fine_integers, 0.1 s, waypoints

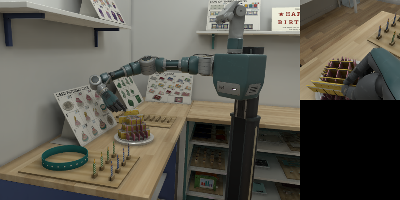R 456 -397 158, -66 18 -73, 35 93 -8, 0, tips 15 37 125, 17 50 125, 6 44 69, -10 41 61, -22 40 55. Base. Camera 1180 801 504, -59 -78 -20, -80 60 2
45581,-39693,15808,-4599,-23408,-673,0,1487,3689,12455,1688,4961,12505,629,4390,6884,-961,4098,6062,-2155,4005,5486,0,0,0

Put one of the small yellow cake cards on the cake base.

45535,-39852,14044,-4666,-23401,-845,0,1588,4294,12281,1785,4568,12368,626,4388,6952,-972,4038,6130,-2134,4006,5473,18,-42,-4
